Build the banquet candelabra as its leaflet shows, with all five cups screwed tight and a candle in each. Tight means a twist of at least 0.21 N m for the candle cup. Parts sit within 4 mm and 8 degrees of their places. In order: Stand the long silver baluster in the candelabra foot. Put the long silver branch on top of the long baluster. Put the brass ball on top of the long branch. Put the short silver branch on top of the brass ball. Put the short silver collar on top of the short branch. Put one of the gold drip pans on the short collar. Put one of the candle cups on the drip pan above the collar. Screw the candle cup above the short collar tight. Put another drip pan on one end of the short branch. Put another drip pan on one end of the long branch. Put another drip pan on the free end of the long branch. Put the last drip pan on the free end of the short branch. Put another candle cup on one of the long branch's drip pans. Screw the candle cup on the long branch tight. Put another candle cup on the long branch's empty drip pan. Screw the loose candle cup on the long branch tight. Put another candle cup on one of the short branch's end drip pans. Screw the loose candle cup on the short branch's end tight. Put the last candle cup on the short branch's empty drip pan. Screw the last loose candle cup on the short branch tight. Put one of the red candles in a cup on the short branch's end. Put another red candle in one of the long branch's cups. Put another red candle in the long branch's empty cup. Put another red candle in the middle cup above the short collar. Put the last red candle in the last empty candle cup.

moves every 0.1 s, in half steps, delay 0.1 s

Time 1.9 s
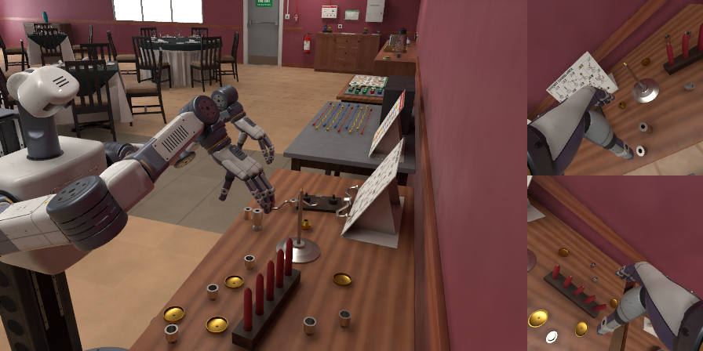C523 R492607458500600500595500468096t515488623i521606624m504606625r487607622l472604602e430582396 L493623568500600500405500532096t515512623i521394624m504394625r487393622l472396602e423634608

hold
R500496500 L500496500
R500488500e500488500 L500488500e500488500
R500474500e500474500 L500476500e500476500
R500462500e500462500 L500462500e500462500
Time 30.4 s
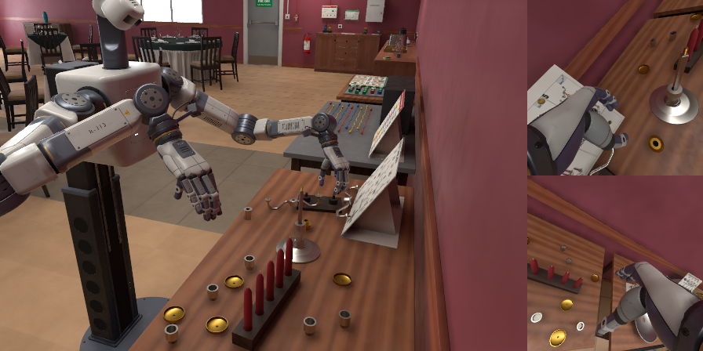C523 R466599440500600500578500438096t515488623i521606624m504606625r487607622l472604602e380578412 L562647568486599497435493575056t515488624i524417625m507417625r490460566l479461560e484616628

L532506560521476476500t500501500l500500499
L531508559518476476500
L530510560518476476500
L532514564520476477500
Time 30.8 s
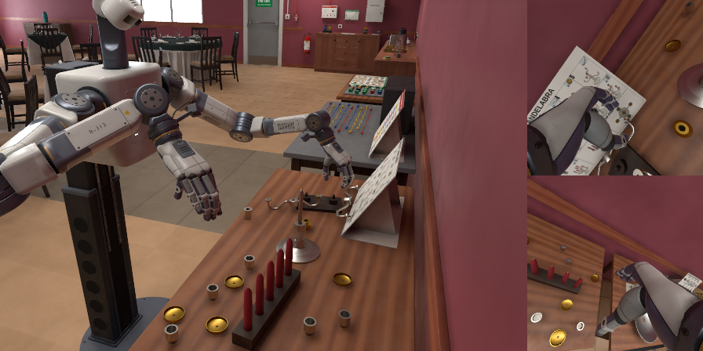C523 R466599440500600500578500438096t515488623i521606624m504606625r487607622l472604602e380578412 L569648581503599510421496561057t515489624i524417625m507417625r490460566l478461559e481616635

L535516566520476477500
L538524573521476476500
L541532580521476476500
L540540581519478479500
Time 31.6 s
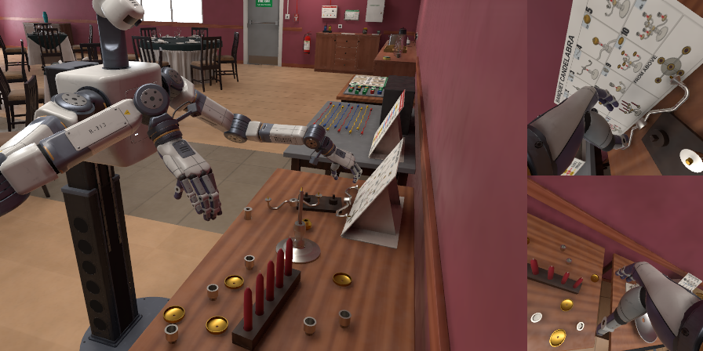C523 R466599440500600500578500438096t515488623i521606624m504606625r487607622l472604602e380578412 L585662613523590538407509535057t515489624i524417625m507417625r490460566l478461559e477619638

L513534520503494495500
L506518509502498497500
hold
L500500500
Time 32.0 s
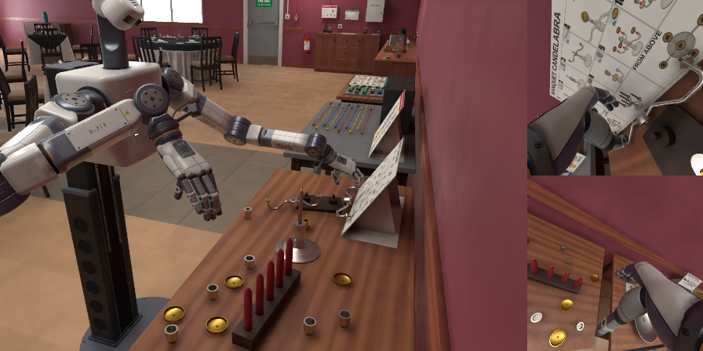C523 R466599440500600500578500438096t515488623i521606624m504606625r487607622l472604602e380578412 L587667616524588541406511533057t515489624i524417625m507417625r490460566l478461559e477621636

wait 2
Li500499500m500501500
Lt500505501i498493501m499512496
Lt500512501i495489501m498530480
Lt501514500i495482499m499535461
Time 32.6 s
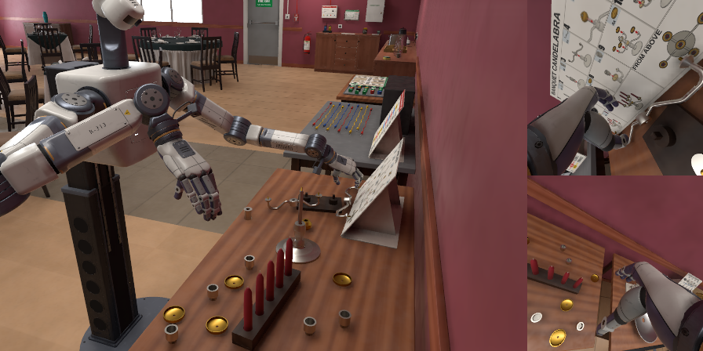C523 R466599440500600500578500438096t515488623i521606624m504606625r487607622l472604602e380578412 L588667617524588541406511533059t515492625i523412626m506425623r490460566l478461559e477621636

Lt500516499i494485498m501525459
Lt500512498
Li497496499
Lm500500494
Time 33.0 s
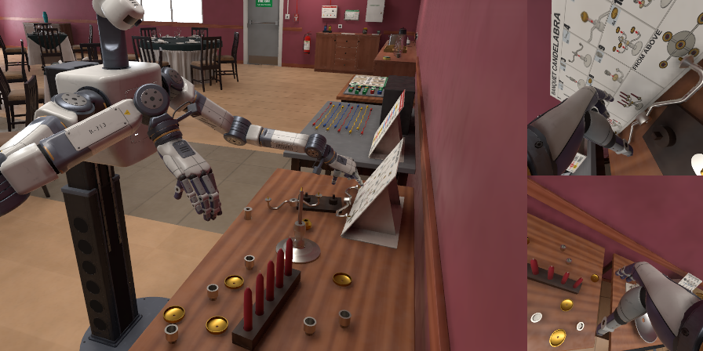C523 R466599440500600500578500438096t515488623i521606624m504606625r487607622l472604602e380578412 L588667617525588541406511533070t515510624i516395624m506457579r490460566l478461559e477621636

hold
L500506500t500489501i500510501
L502514501497500501500i500512501
L503520499496500499500t500486501i500513501
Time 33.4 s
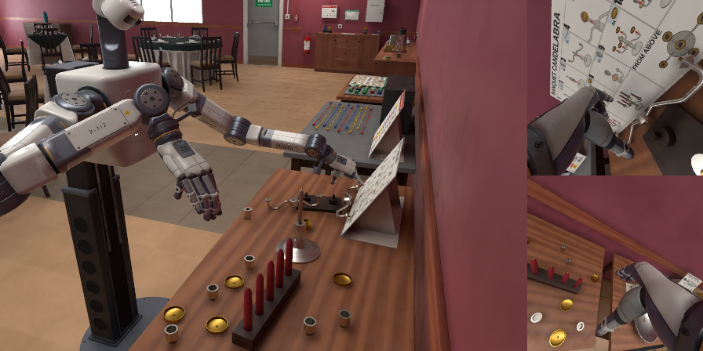C523 R466599440500600500578500438096t515488623i521606624m504606625r487607622l472604602e380578412 L588668617524588541406511533062t515506624i515402625m506456575r490460566l478461559e477621636

L504522501496502499500t500489500i500512500
L504524501496502499500t500488500i500512500
L504524501494502501500t500489500i500511500
L504524501494500501500t500489500i500512500
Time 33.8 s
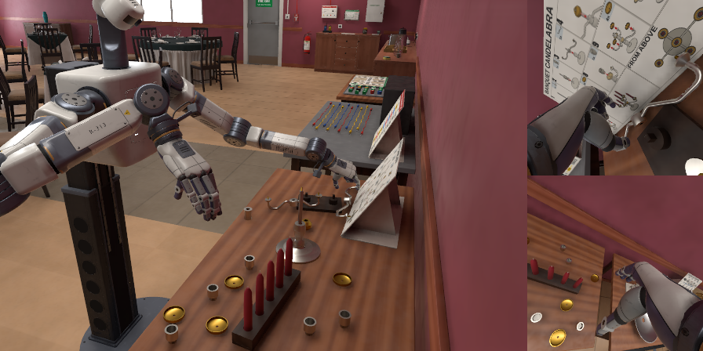C523 R466599440500600500578500438096t515488623i521606624m504606625r487607622l472604602e380578412 L588673616525589538406512533039t515491625i515418625m506456575r490460566l478461559e477622634

L504524501496500499500t500490500i500511500
L503526499496502499500t500491500i500505500
L502532501t500500499i500503500
L500534500t500491498i501513497m500500498r500500499l501500499
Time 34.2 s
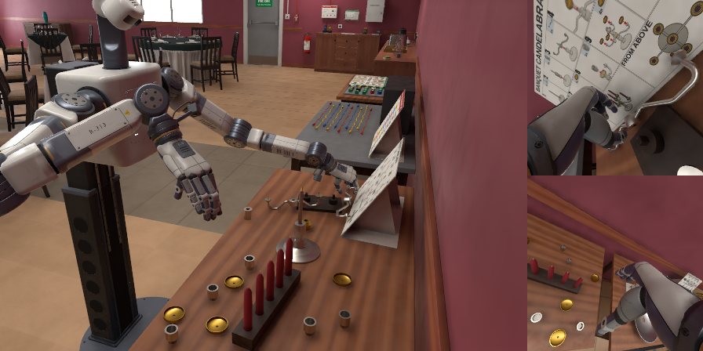C523 R466599440500600500578500438096t515488623i521606624m504606625r487607622l472604602e380578412 L589678616525590535407513534022t515479625i515428626m506456574r490460566l478461559e478622632

L500530500t500498499i500504499m501500500r500500501l501500500
L498522499t501487498i501511497m500500498r500499499l500500499
L500510500t500501501i499494501m500500501r500500501l500500501
Lt500496500i500504500m500500499r500500499l500500499
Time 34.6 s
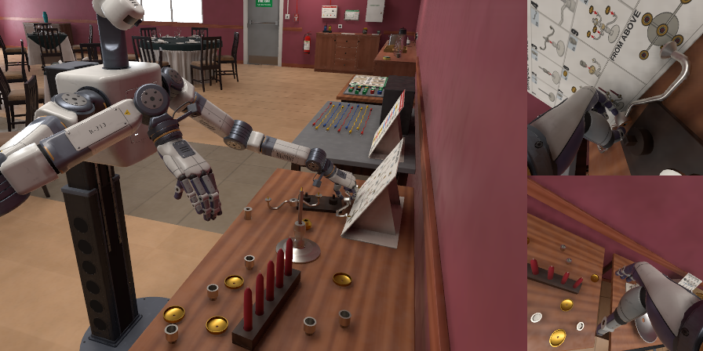C523 R466599440500600500578500438096t515488623i521606624m504606625r487607622l472604602e380578412 L589684616525591534407513534010t516472623i516437624m506457573r490460565l479461559e478623630

Lt499505502i499493502m500500502r500500501l500500501
Lt499497501i499501501m500500501
Lt500497501i500502501
Lt500493500i500505500
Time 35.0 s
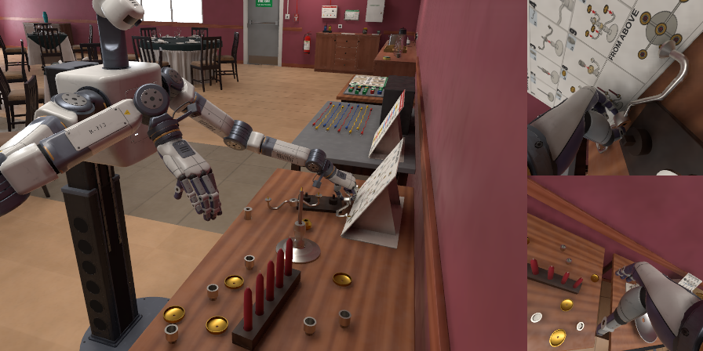C523 R466599440500600500578500438096t515488623i521606624m504606625r487607622l472604602e380578412 L589684616525591534407513534013t515473625i515433626m506457574r490460566l478461560e478623630

Lt500496500i500506500
Lt500499500i500506500
Lt501492498i501507498
Lt502481494i503517494m500500497r500500497l501500498
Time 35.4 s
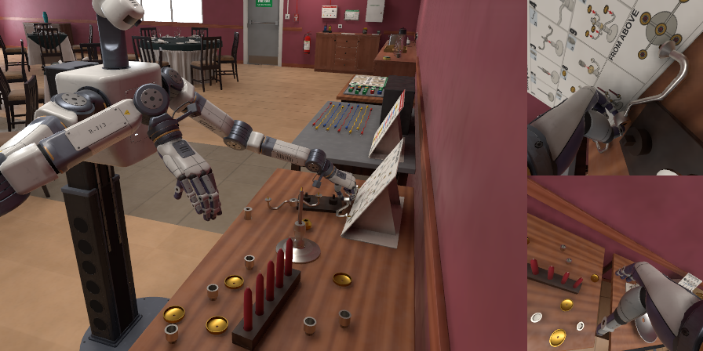C523 R466599440500600500578500438096t515488623i521606624m504606625r487607622l472604602e380578412 L589684616525590534407513534009t515471625i515438626m506457574r490460566l478461560e478623630

Lt503470488i505525488
Lt503470488i505527488m500500497r500500497l501500497
Lt503469488i505528488m500500497r500500497l501500497
Lt503470488m500500497r500500497
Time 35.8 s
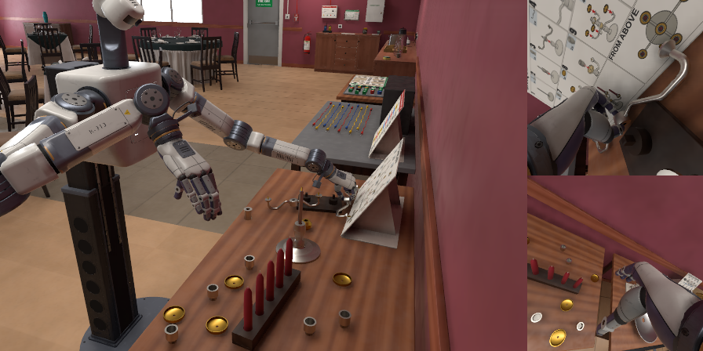C523 R466599440500600500578500438096t515488623i521606624m504606625r487607622l472604602e380578412 L589684617525590534407513534007t515469625i516438625m506456571r490460563l479461557e478623630

Lm500500497r500500497l500500498
Li504528487m500500497r500500497l500500498
hold
L501492498m500500497r500499497l500499498
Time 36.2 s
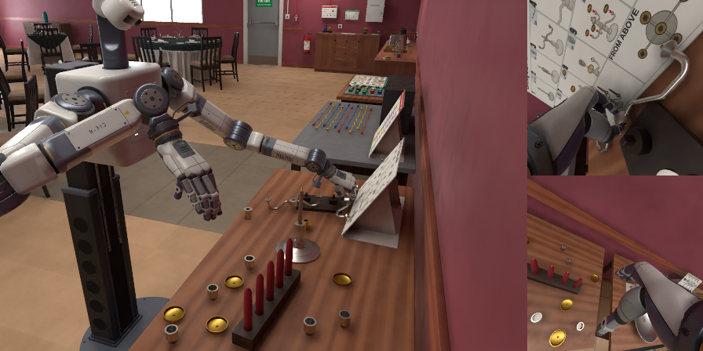C523 R466599440500600500578500438096t515488623i521606624m504606625r487607622l472604602e380578412 L589684617525590534407513534007t515469625i517438626m507456567r490460559l479461554e478623630

L501482498
L500472500m500500497l500499498e501490517
L500466500
L500464500m500499498r499499499l500499499
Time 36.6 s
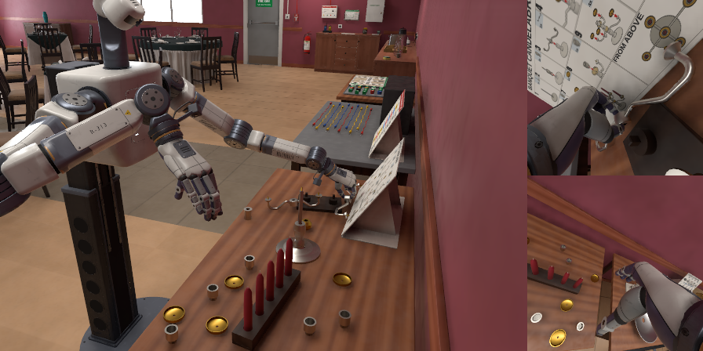C523 R467599440500600500578500438096t515488623i521606624m504606625r487607622l472604602e380578412 L589680617525590535407513534007t515469625i517438626m507456564r490459557l479460552e478622632

L500462500
L500464500
L499470497r500498499
L498482499
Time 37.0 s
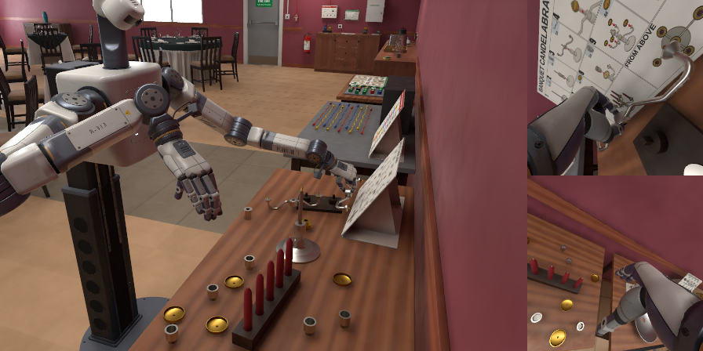C523 R467599440500600500578500438096t515488623i521606624m504606625r487607622l472604602e380578412 L589674616525591534407513534007t515469625i517438626m507455563r490458556l478459551e478621635

hold
hold
hold
L492488497498500499500
L484478494
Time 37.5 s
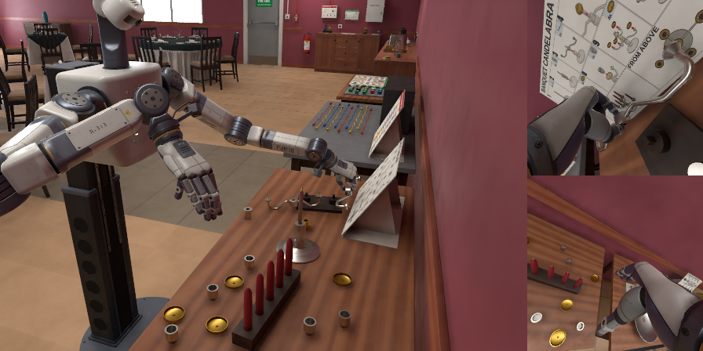C523 R467599440500600500578500438096t515488623i521606624m504606625r487607622l472604602e380578412 L589672616525591534407513534007t515469625i517438626m507455563r490457556l478459551e477621636

L474468492498500496500
L466464487496502495500
L457460478496502495500
L449456469494502494500
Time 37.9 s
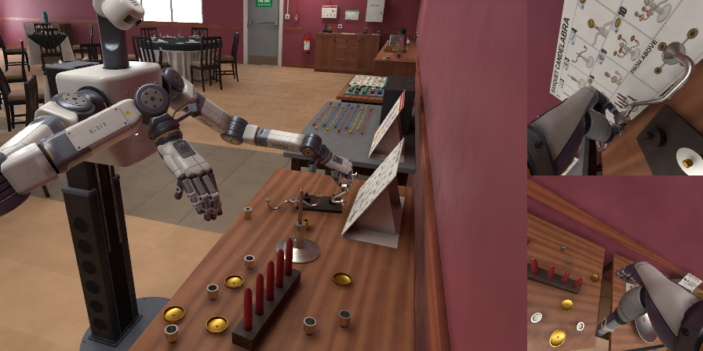C523 R467599440500600500578500438096t515488623i521606624m504606625r487607622l472604602e380578412 L582666614528590532408517534007t515469625i517438626m507455563r490457556l478459551e472622642

L437456458494504491500
L428456452492504490500
L421456443489506488500
L417456438488506485500t505470488l500499500
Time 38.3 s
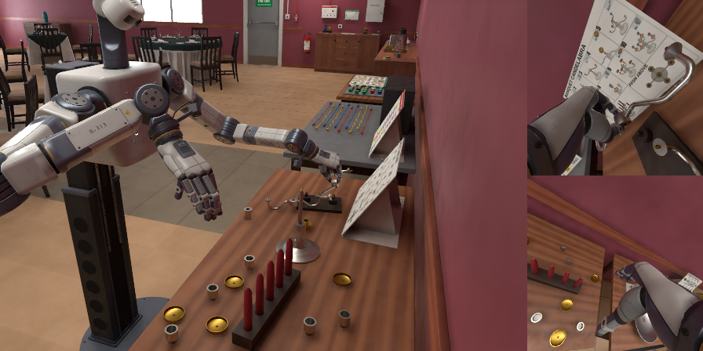C523 R466599440500600500578500438096t515488623i521606624m504606625r487607622l472604602e380578412 L568657603536590525410526536007t515469625i517438626m507455563r490457556l478459551e463625650

L413460435485506483500e451520523
L413464433483508482500e448524516
L412466430483510479500e442530507
L412466427479510477500e437536497
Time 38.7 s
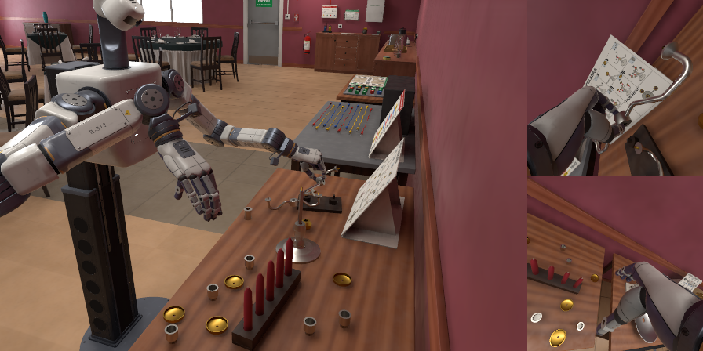C523 R467599440500600500578500438096t515488623i521606624m504606625r487607622l472604602e380578412 L551649589549586513417542537007t516469625i517438626m507455563r490457556l478458551e452630653

L412468427479510474500e431542488
L413472428479510474500e425546479
L414474426477510473500e417550469
L414474426477512473500
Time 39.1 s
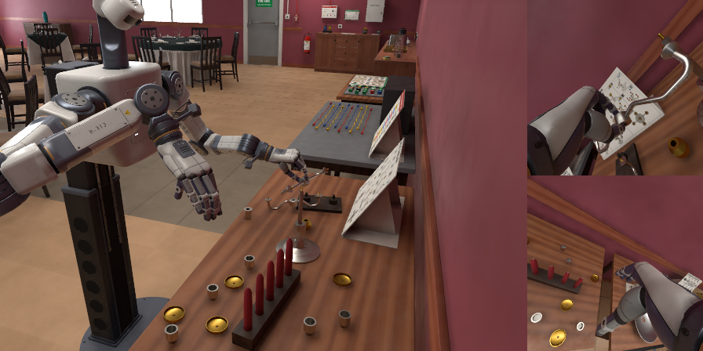C523 R466599440500600500578500438096t515488623i521606624m504606625r487607622l472604602e380578412 L533643573565576496430562534007t516469625i517439626m507455563r490457556l478458551e436639649

L414476426478512471500
L415478425478512471500
L417478423477512473500e386538422
L418478424479510474500e381528412
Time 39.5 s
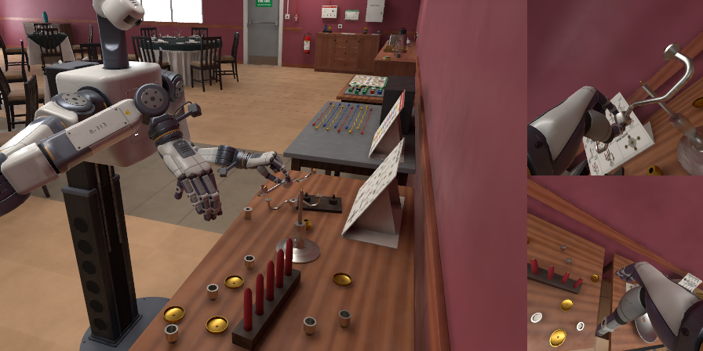C523 R466599440500600500578500438096t515488623i521606624m504606625r487607622l472604602e380578412 L516638556578559479447580528007t516469625i517439626m507455563r490457556l478458551e414649636

L420480425481508475500e390516413
L421482424482508476500e423504439
L423480420484510480500e481500482
L425480421486508481500e525502509
